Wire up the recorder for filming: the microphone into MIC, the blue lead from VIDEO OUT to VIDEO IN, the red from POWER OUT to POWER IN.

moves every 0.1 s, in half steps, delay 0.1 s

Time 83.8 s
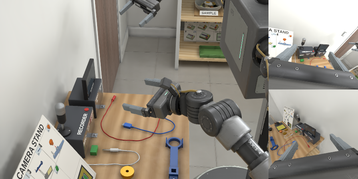C538 R492692618429538441432485572110e588692690 L493683475423521560558485580110e578690384

hold
B500500494
B500500480
R501500502 B500500461
L500500504 B500500446
R503500505 L499498506 B500500439
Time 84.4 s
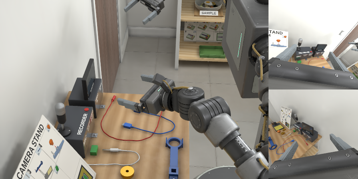C538 R500692630424538448439485578110e602692692 L488683487428521567565485574110e564690388

B500500440
L500500500 B500500450
B500500467
R498500497
R495500496 L501500494
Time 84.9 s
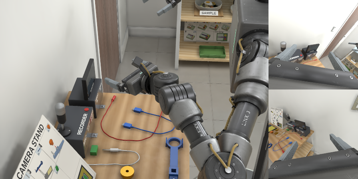C538 R516692646417538460452485586110e626692692 L482683508439521577576485564110e541690398

hold
hold
hold
L498504501499498498460
L492524498497494495460
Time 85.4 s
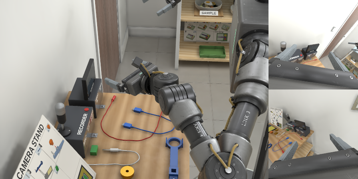C538 R515692646417538460452485586110e625692693 L482683506439521576575485564110e542690397

L485548495494488490460
L476576492491478482460
L472596489487472475460
L475612490482468471469
L482622490478464469500
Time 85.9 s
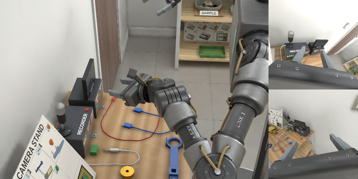C538 R515692646417538460452485586110e625692693 L476704504431539561558480579038e536696403

L491624489477464467500
L499620487477464467500
L504594488480472475500
L508568490483480480500e418454565
L510554494485484483500e419422555
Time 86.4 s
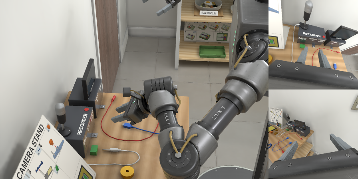C538 R515692646417538460452485586110e625692693 L476730502431564533531484594036e517695419

L510550494487484482500e420404557
L512552493487484482500e425398568
L518558491486484481500e428396588
L524560490483484480500e433410604
L525558487482482478500e448438606
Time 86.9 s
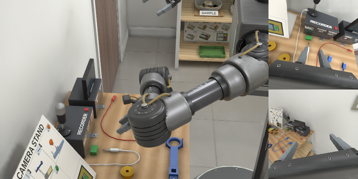C538 R515692646417538460452485586110e625692693 L480743501437576516516492598036e498671438

L524548490484484482500e463466592
L522536493487490487500e476486567
L512520497493494493500e487494536
Le494498513
L502502499
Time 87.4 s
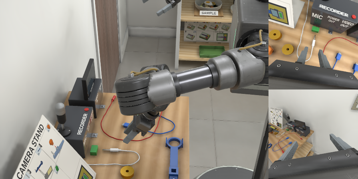C538 R515692646417538460451485586110e625692692 L484751500444583504507500600036e493666452

hold
hold
hold
L491514501e501500494
L481528503e502506485
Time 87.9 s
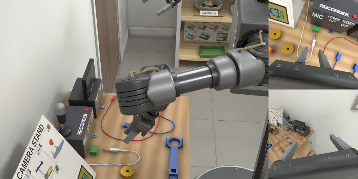C538 R515692646417538460451485586110e625692693 L483752500444583504507500600036e493666452

L472540501500502500500e509518473
L469544503e514536465
L469546503e517548463
L469542503
L475534502
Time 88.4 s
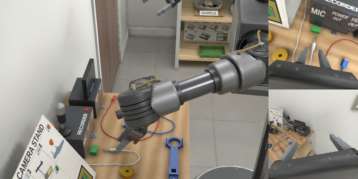C538 R515692646417538460451485586110e625692693 L475763500444583504508501600036e496675446

L482524502
L491514501
hold
hold
hold
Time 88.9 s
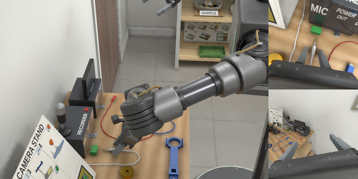C538 R515692646417538460451485586110e625692693 L473766500444583504508500600036e497677444

L500500500
L500504500
L500506500
L500508500
L500508500
L500508500
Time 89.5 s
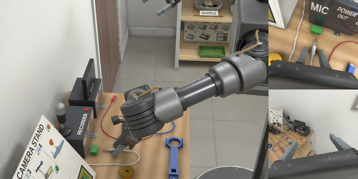C538 R515692646417538460451485586110e625692693 L473768501444583504508500600036e497678443

L500500500
hold
hold
hold
hold
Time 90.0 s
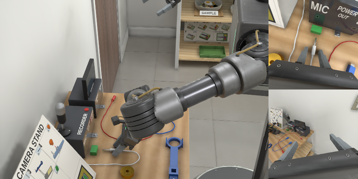C538 R515692646417538460451485586110e625692693 L473768501444583504508500600036e497678443

hold
L501500502500500500464
hold
hold
hold
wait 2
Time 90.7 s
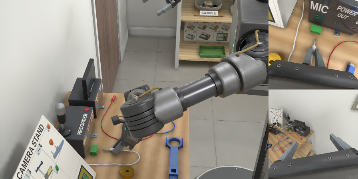C538 R515692646417538460451485586110e625692693 L473768501444583504508500600012e497678444

L499496498
L494480499
L486462497500502500500
L469458491500506500500
L454466487500508500500
L453482485502508499500
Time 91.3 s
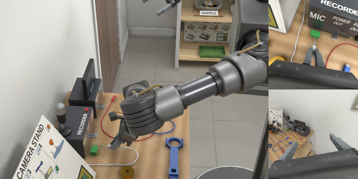C538 R515692646417538460451485586110e625692693 L469761500444583506511500599012e498673439

L460494489502506499500
L477500493500504500500
hold
hold
hold
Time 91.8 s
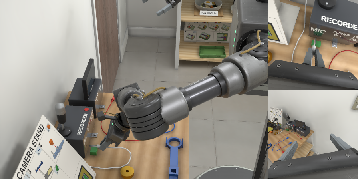C538 R515692646417538460451485586110e625692693 L462760498445583508514500599012e500672435

L502500499
hold
hold
hold
L496500500
L491500501
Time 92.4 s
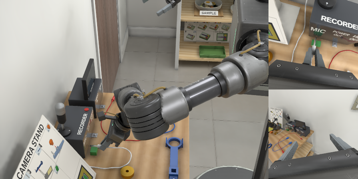C538 R515692646417538460451485586110e625692693 L462760498445583508514500599012e500672435

L489500502500498500500
L489500502
L489500502
L489498502
L489498502
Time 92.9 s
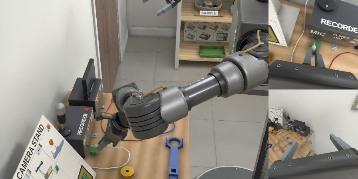C538 R515692646417538460451485586110e625692693 L459760498445583507513500599012e499672436

L488500503499500503500
L488500503
L489500502
L488498500
L488500500
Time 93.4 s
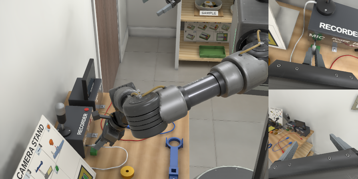C538 R515692646417538460451485586110e625692693 L456760499444583507513500599012e499672437

L487500501
L485500502
L482500502
L484500501
L484500501
